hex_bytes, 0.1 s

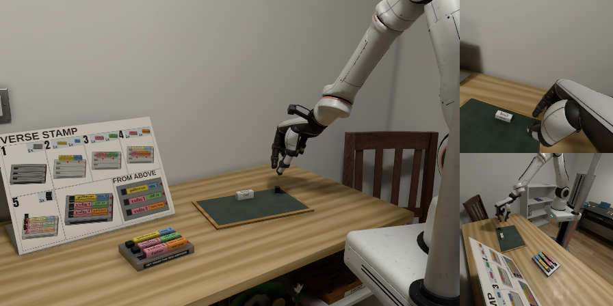R 158 431 1284, -29 96 1, -29 -10 95, 7, tips 21 46 177, 22 87 178, 9 62 105, -14 57 94, -30 56 85. Camera 548, 1 29 96, 100 -2 0

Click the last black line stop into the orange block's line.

73982E85E80380B862F34800800800800800800800800800800800800800800800
